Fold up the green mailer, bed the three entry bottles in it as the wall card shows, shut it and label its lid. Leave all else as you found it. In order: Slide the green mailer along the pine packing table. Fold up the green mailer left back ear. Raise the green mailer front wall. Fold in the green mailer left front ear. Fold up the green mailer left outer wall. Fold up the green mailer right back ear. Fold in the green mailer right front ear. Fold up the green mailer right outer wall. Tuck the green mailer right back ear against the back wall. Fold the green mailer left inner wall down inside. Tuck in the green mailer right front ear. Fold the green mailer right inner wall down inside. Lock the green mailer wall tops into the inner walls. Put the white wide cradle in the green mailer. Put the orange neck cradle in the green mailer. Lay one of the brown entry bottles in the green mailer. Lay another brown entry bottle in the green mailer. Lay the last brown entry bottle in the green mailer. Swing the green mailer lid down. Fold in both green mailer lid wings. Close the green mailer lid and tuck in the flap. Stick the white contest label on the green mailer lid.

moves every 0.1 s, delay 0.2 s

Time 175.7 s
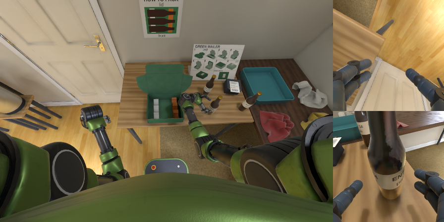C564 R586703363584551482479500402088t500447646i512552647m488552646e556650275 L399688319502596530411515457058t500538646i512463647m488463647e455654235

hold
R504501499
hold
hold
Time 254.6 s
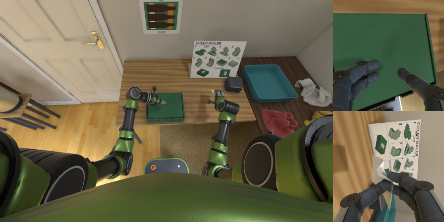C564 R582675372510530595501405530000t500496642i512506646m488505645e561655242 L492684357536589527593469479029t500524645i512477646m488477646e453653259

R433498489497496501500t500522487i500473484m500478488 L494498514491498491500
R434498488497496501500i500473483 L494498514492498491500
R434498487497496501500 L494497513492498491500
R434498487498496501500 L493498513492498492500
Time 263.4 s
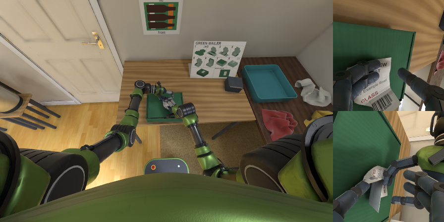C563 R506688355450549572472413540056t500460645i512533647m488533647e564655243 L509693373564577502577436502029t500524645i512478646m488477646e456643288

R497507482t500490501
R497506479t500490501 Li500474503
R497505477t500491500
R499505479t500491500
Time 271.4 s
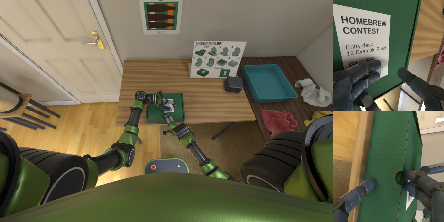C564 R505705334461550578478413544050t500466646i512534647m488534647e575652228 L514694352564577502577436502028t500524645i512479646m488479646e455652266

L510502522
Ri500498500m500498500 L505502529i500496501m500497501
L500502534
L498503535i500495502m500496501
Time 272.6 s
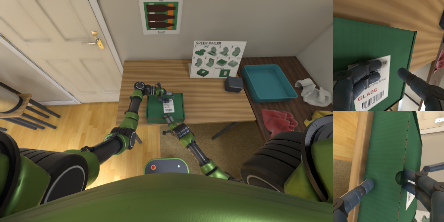C564 R505705334461549578478413544050t500466645i512533646m488533646e575652228 L507693369564577502577436502027t500524645i512480646m488479646e455645283

L501504465
Ri500498500 L504504462i500491502m500493501
L505505462
L504503465m500494501
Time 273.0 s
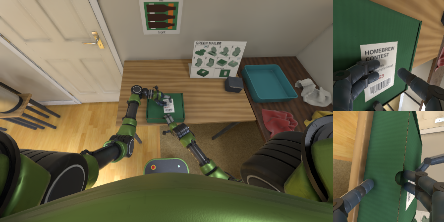C564 R505705334461549578478413544050t500466645i512533646m488533647e575652228 L505693360564577503577436502030t500524645i512477647m488477647e454650273

L502496476
L499487487
L497480497m500497501
Ri500497501m500497500 L497477501i500502499m500503499
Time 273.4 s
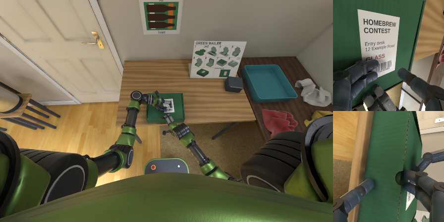C564 R505705334461549578478413544050t500466645i512533646m488533647e575652228 L505691351564577502577436502035t500524645i512470648m488472648e453652264

L498484501i500506498m500505499
Li500507498m500505499
hold
Li500502500
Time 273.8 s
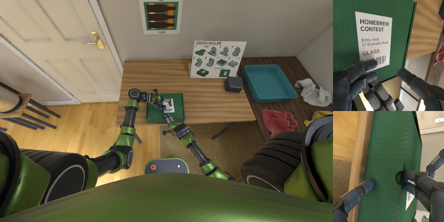C564 R505705334461549578478413544050t500466645i512533647m488533647e575652228 L504685351564577502577436503031t500524645i512475647m488475647e453652264

hold
Ri500498499
R502497496 L495494501
R503489489 L486483503
R506479481 L477472504
R511472473i500501500m500501500 L473467505
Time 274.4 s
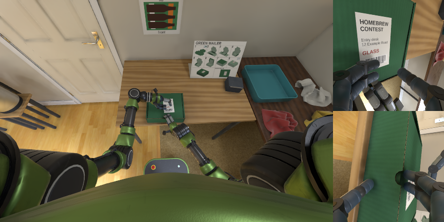C564 R505705333461550577478413544049t500466645i512532647m488532647e576652227 L503684352564577502577436503030t500524645i512477647m488477647e453652264

R523469471 L472465505
R537469473m500502500 L472466505
R549470477 L478473504
R554471480 L487484502
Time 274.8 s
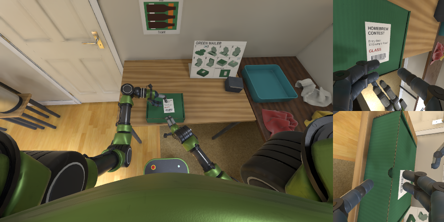C564 R511694324461550577478413545049t500466645i512532646m488532647e582648218 L493672354564577502577436503030t500524645i512477647m488477647e451651267

R545477484
R528487491
hold
hold
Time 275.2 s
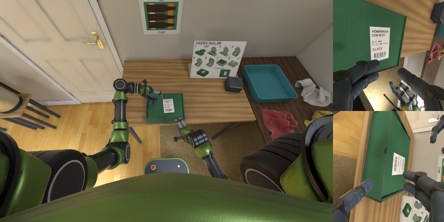C564 R524686318461550577478413545049t500466645i512532646m488533647e579642203 L489668354564577502577436503030t500524645i512477647m488477647e450651268

hold
hold
hold
hold
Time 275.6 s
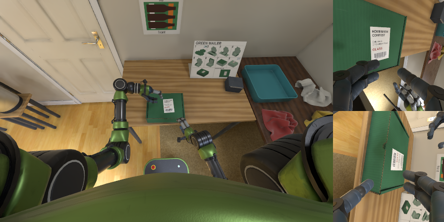C564 R526685318461550577478413545049t500466645i512532646m488533647e579642202 L489668354564577502577436503030t500524645i512477647m488477647e450651268

R504501499
R504501499 L501500499
hold
hold
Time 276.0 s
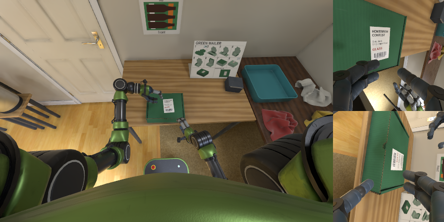C564 R526685318461550577478413545049t500466645i512532646m488533647e579642202 L489668354564577502577436503030t500524645i512477647m488477647e450651268

hold
hold
hold
hold
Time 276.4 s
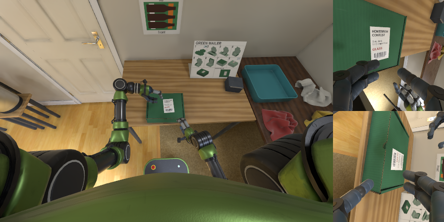C564 R526685318461550577478413545049t500466645i512532646m488533647e579642202 L489668354564577502577436503030t500524645i512477647m488477647e450651268

hold
hold
hold
hold
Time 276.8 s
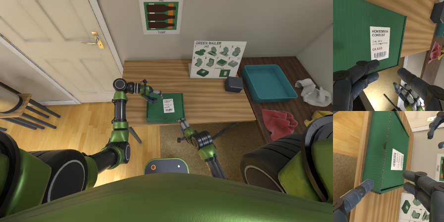C564 R526685318461550577478413545049t500466645i512532646m488533647e579642202 L489668354564577502577436503030t500524645i512477647m488477647e450651268

done
